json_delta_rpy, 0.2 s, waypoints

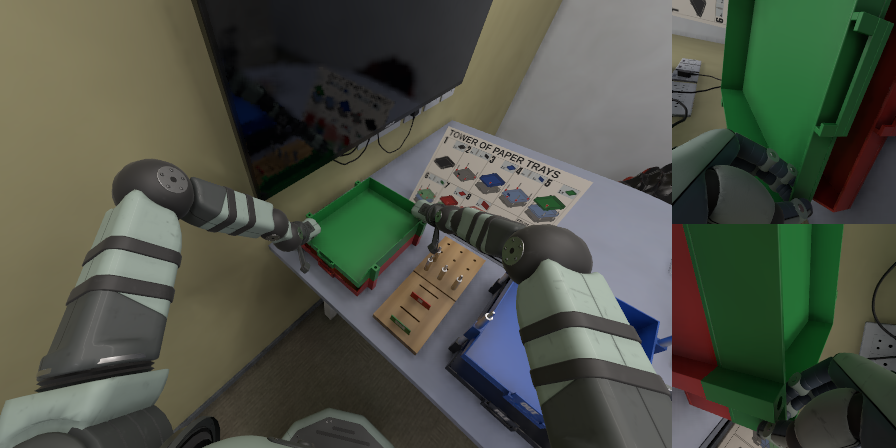R 742 -160 99, 52 -38 -77, 57 82 -1, 1, tips 12 32 105, 20 45 106, 6 45 106, -9 34 55. L 607 201 75, 28 38 -88, -83 56 -2, 5, tips 13 -29 104, 20 -46 106, 6 -46 105, -9 -34 55. Base. Camera 133 15 707, 65 12 -75, 19 -98 0

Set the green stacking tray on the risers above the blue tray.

{"right": {"position": {"x": 0.0, "y": -0.5, "z": -0.9}, "rotation": {"roll": 0.0, "pitch": -0.2, "yaw": 0.0}, "grip": 0.00, "thumb": {"thumb_x": 3.0, "thumb_y": 20.9, "thumb_z": -10.1}, "index": {"index_x": -3.6, "index_y": -13.1, "index_z": -5.0}, "middle": {"middle_x": -1.6, "middle_y": -11.7, "middle_z": -5.9}, "ring": {"ring_x": 0.0, "ring_y": 0.0, "ring_z": -2.0}}, "left": {"position": {"x": -0.2, "y": 0.5, "z": -0.7}, "rotation": {"roll": 0.1, "pitch": 0.1, "yaw": 0.0}, "grip": 0.00, "thumb": {"thumb_x": 0.0, "thumb_y": -4.0, "thumb_z": 0.0}, "index": {"index_x": 0.1, "index_y": -0.9, "index_z": -0.4}, "middle": {"middle_x": -0.5, "middle_y": 2.4, "middle_z": 0.0}, "ring": {"ring_x": 0.0, "ring_y": 0.0, "ring_z": 0.1}}, "base": {"forward": -0.1, "left": -0.3, "turn_left": 0.0}}
